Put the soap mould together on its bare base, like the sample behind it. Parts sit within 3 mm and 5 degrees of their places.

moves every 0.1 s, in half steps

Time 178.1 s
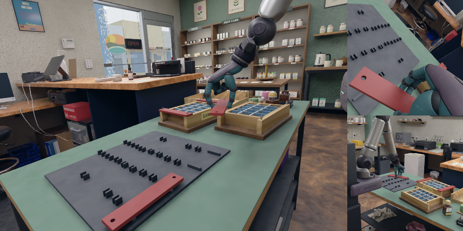C515 R535534403500600500408500539035t515520624i524569626m507570625r490541557l481537557e599405380

R561496557500476500500
R564498554500476502500
R566498554500476502500
R571498559500474502500
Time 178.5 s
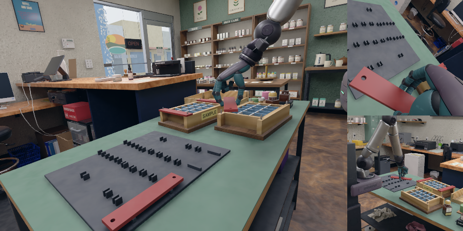C515 R545535411501600499403501526035t515520624i524569626m507570625r490541557l481537557e617409394

R576496564502472502500
R582496572502470502500
R589494586502464502500
R596494600502460500500
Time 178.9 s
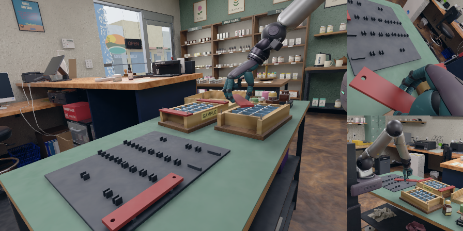C515 R557534422500600500400500508035t515520624i524569626m507570625r490541557l481537557e647424407

R600496609500456500500
R604498610500456500500
R603500608500454500500
R603500606500454500500
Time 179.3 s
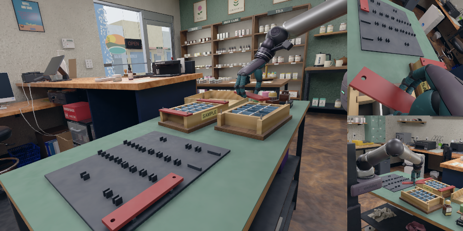C515 R573534440500600500401500484035t515520624i524569626m507570625r490541557l481537557e672449410

R601498605500454500500
R601500607498454500500
R601500607498454500500
R599500607500452500500e484556533
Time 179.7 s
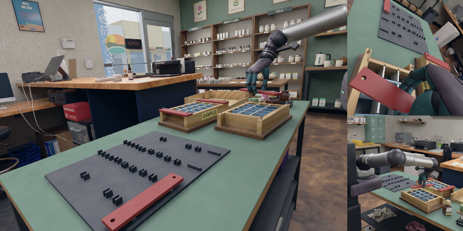C515 R590534458499600500408499460035t515520624i524569626m507570625r490541557l481537557e677462413

R599498605500452498500e470548540
R595504604500454498500e459546546
R590516599500456498500
R577534585500462498500
